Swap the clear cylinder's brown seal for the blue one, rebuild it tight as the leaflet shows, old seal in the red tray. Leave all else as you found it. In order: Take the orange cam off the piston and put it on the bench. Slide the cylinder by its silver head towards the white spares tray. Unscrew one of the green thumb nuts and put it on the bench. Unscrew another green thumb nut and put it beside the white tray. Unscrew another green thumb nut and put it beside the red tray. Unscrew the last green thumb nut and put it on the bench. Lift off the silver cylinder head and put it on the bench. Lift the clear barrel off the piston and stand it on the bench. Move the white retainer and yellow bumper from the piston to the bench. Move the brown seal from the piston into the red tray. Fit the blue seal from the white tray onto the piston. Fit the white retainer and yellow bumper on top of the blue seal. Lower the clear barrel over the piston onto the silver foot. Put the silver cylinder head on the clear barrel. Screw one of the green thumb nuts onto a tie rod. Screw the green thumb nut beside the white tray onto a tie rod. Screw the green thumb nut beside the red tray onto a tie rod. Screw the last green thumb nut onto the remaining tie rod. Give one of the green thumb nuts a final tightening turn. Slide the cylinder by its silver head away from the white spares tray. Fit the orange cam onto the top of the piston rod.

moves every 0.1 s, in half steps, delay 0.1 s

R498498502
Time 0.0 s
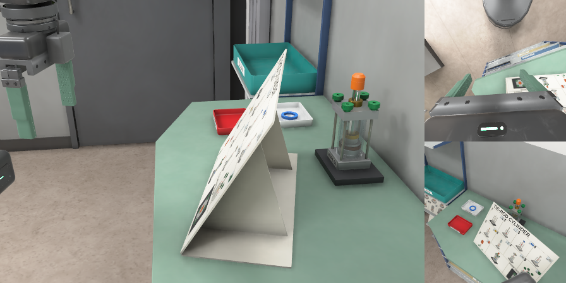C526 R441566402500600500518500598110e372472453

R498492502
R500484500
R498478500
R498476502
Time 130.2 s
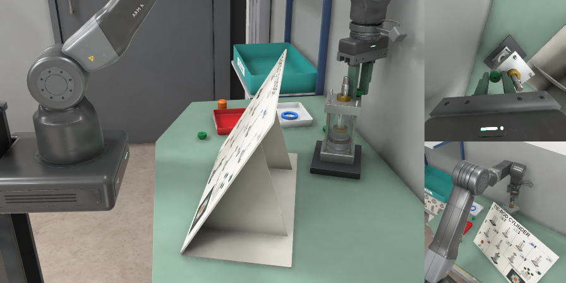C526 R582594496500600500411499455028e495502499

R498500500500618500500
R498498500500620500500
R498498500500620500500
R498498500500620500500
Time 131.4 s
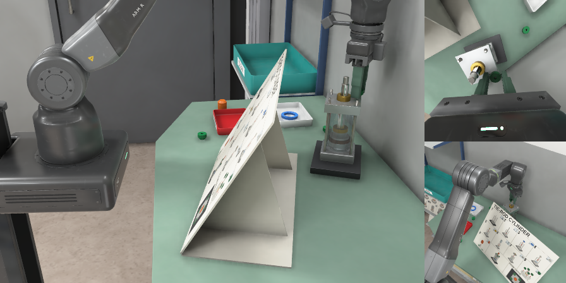C526 R582594496500600500561500579028e495502499

R498500498500618500500
R498498500500616500500
R498498500500594500500
R498498500500566498472
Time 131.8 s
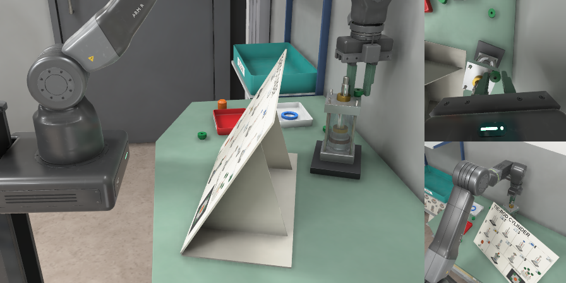C526 R582594496500600500600500503028e495503499

R496498500500540498500
R496498500500512500500
R498498500500458500500
R498498500500408500500
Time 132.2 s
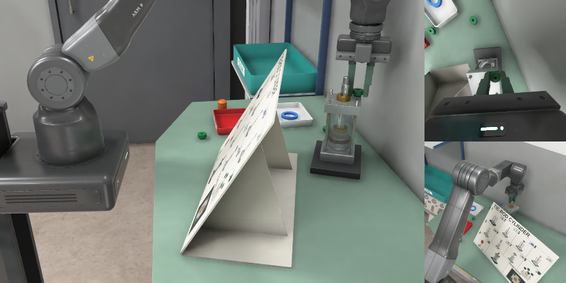C526 R582594496500600500596500471022e495502499

R498498500500384500500
R498498500500380500500
R498498500500380500500
R496498500500380500500
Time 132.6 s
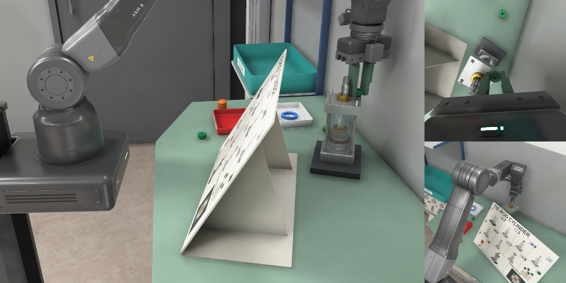C526 R582594496500600500588500547022e495502499

R496498500500380500500
R496498500500382500500
R496498500500382500500
R496498500500380500500
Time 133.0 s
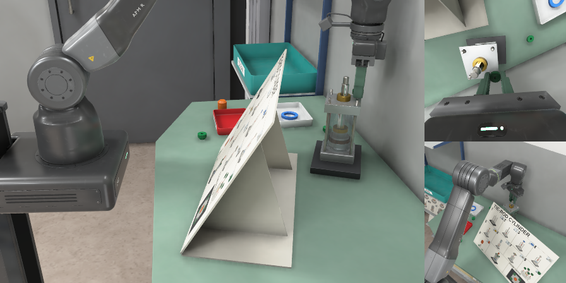C526 R582594496500600500519500598022e495502499

R496498500500380500500
R496498500500380500500
R496498498500380500500
R496498498500380500500
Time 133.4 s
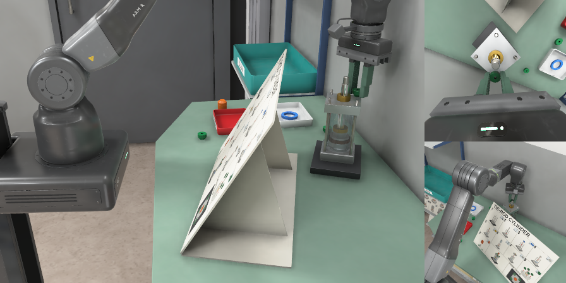C526 R582594496500600500435500576022e495502499

R496498498500382500500
R496498498500382500500
R496498498500380500500
R498498498500384500500
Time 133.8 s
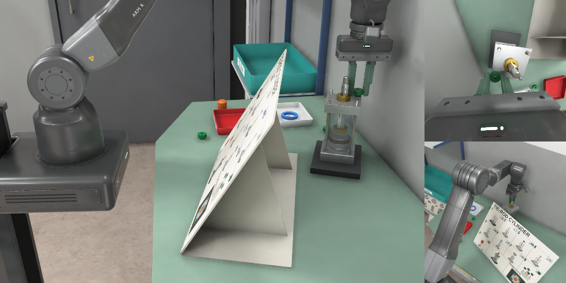C526 R582594496500600500400500497022e495502499

R498498498500408500500
R498498498500434500510
R498498498500460500506
R498498498500486500500
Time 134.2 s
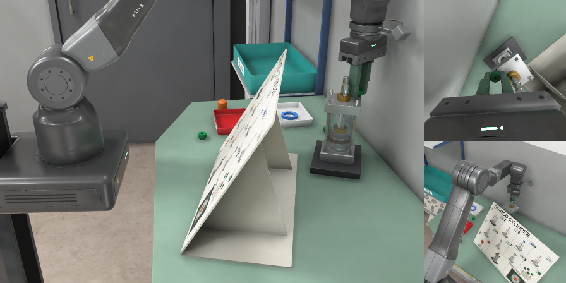C526 R582594496500600500425500433022e495502499

R498498498500540500500
R496498498500592500500
R496498500500616500500
R498498500500620500500
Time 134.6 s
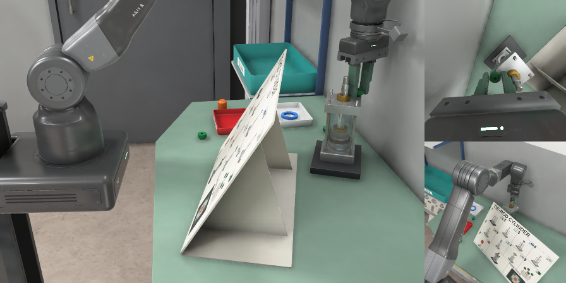C526 R582593496500600500411500455028e495502499

R498500500500620500500
R496500502500620500500
R498498502500620500500
R498498500500620500500
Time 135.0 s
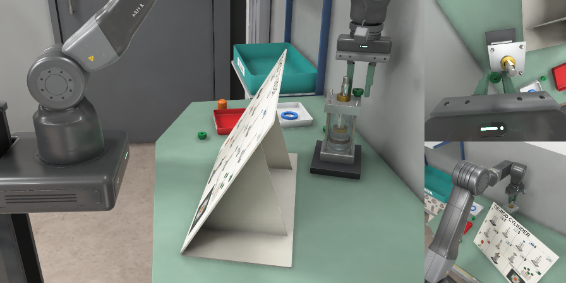C526 R582594496500600500409500542028e495502499

R498498500500620500500
R498498500500618500500
R498498500502618500500
R498500500502620500500
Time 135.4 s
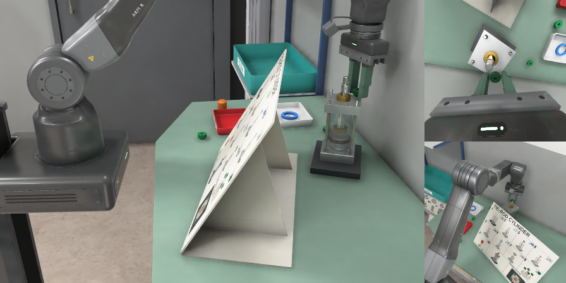C526 R582593496500600500476500597028e495502499

R498498498500620500500
R498498500500620500500
R498498500500620500500
R498498500500618500500
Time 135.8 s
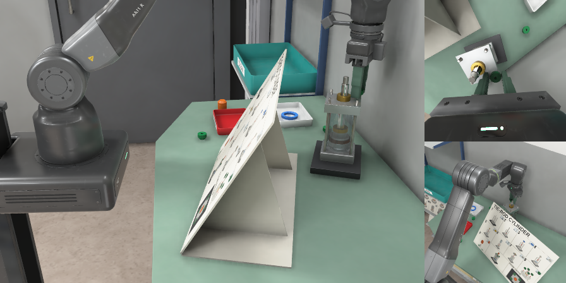C526 R582594496500600500561500579028e495502499

R498498500500618500500
R498498500500616500500
R498498500500594500500
R498500500500566500472
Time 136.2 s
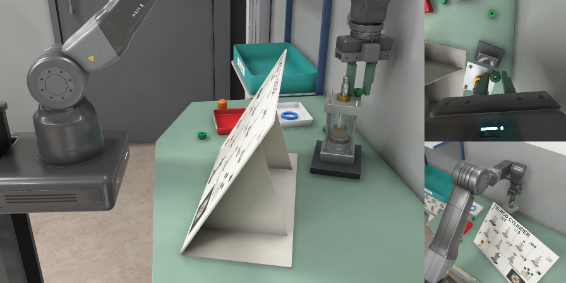C526 R582593496500600500600500503028e495502499

R498500500500538500500
R498498498500520500500
hold
R498498498500502498500
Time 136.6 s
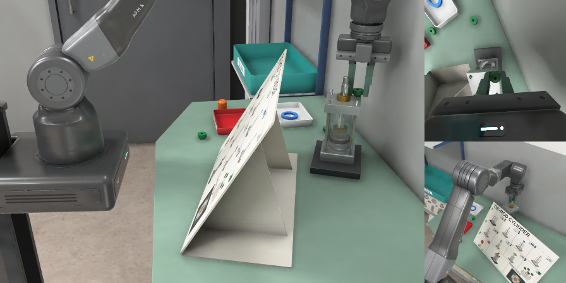C526 R582594496500600500595500469023e495503499

hold
hold
hold
hold
R498498500500450500500
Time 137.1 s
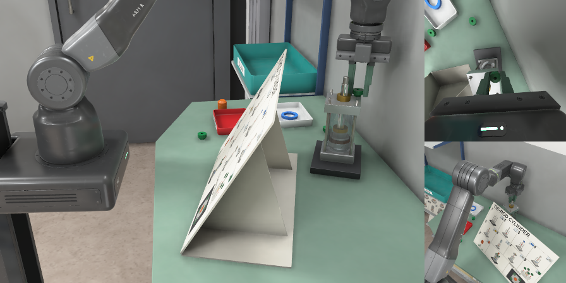C526 R582594496500600500595500468022e495502499

R498496500500400500500
R498496500500382500500
R498496498500382500500
R498496498500382500500
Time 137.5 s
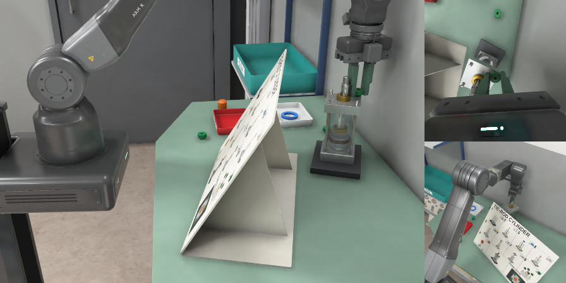C526 R582594496500600500593500537022e495502499

R498496498500380498500
R498496500500380498500
R498496500500380500500
R498496500500380500500
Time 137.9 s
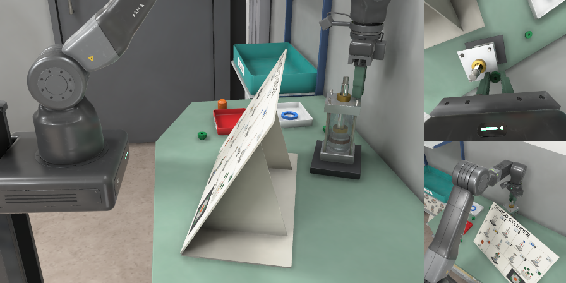C526 R582594496500600500530500595022e495502499

R496496500500382500500
R496496498500382500500
R496496498500380500500
R496496500500380500500
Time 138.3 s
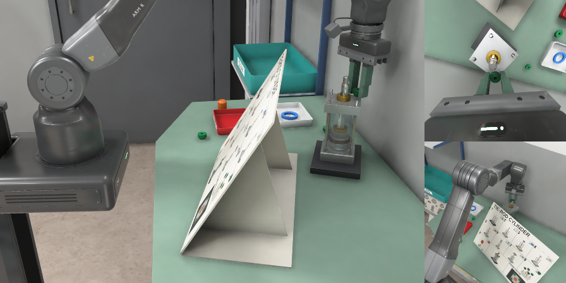C526 R582594496500600500444500583022e495502499

R498496500500380500500
R498496500500380500500
R496496500500380500500
R496496500500380500500
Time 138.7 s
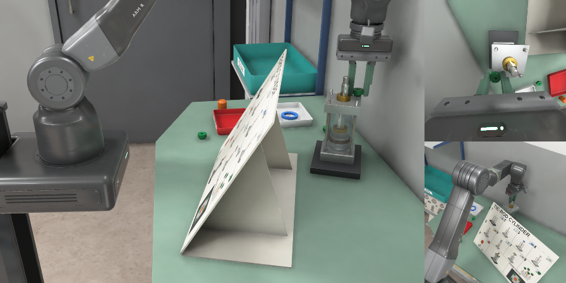C526 R582594496500600500400500508022e495502499

R496496500500386500500
R496496500500408500500
R496496500500434500510
R496496500500460500505
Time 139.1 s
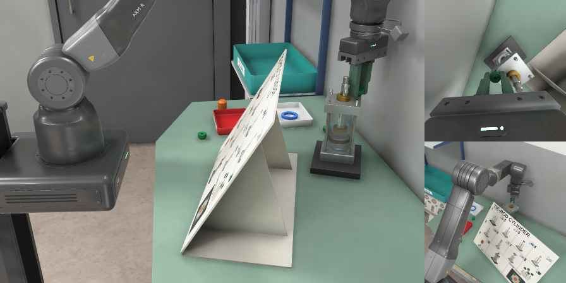C526 R582594496500600500422500437022e495502499

R496498500500488500500
R496498500500540500500
R496498500500592500500
R496498500500616500500
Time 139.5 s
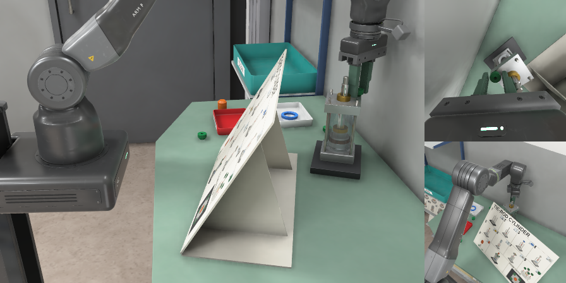C526 R582593496500600500417500445027e495502499

R498498500500620500500
R498500500502620500500
R498500500502620500500
R498498498500620500500
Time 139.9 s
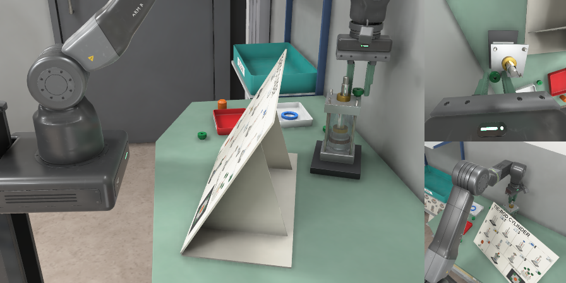C526 R582593496500600500405500531027e495502499

R498498498500620500500
R498498500500620500500
R498498500500620500500
R498498500500618500500
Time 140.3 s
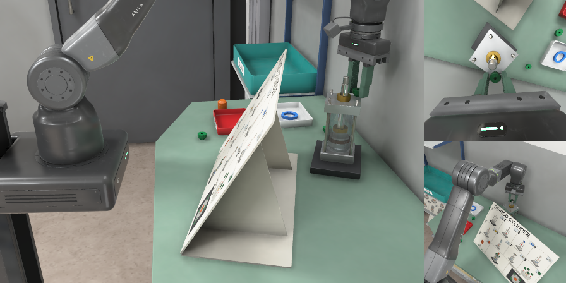C526 R582593496500600500466500594027e495502499

R498500500500618500500
R498498500500620500500
R498498500502620500500
R498498500502620500500
